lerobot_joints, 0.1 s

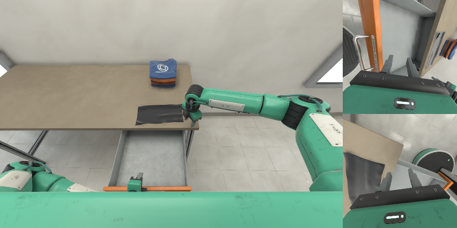R joints 69 30 -91 95 -110 80 -55, 567 -101 886, 0 0 -100, -85 -53 -1, 48. L joints 33 41 -112 135 -23 -99 9, 279 143 834, 67 0 -74, 74 -9 67, 39. Torso joints 735. Base. Head 0 52. Camera 130 0 1518, 61 0 -79, 0 -100 0
{"right_j1.pos": 69.0, "right_j2.pos": 29.5, "right_j3.pos": -91.2, "right_j4.pos": 94.7, "right_j5.pos": -109.7, "right_j6.pos": 79.8, "right_j7.pos": -54.6, "right_grip.pos": 44, "left_j1.pos": 33.3, "left_j2.pos": 40.8, "left_j3.pos": -112.5, "left_j4.pos": 135.4, "left_j5.pos": -23.4, "left_j6.pos": -99.1, "left_j7.pos": 9.1, "left_grip.pos": 35, "t1.pos": 734.5, "forward.pos": 0.0, "left.pos": 0.0, "turn_left.pos": 0.0, "pan.pos": -0.1, "tilt.pos": 51.9}

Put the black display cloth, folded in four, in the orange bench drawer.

{"right_j1.pos": 69.3, "right_j2.pos": 28.9, "right_j3.pos": -91.6, "right_j4.pos": 94.2, "right_j5.pos": -109.3, "right_j6.pos": 79.6, "right_j7.pos": -58.5, "right_grip.pos": 44, "left_j1.pos": 37.0, "left_j2.pos": 42.2, "left_j3.pos": -110.1, "left_j4.pos": 135.1, "left_j5.pos": -18.0, "left_j6.pos": -96.1, "left_j7.pos": 6.3, "left_grip.pos": 35, "t1.pos": 734.5, "forward.pos": -0.1, "left.pos": 0.0, "turn_left.pos": 0.0, "pan.pos": -0.1, "tilt.pos": 51.9}
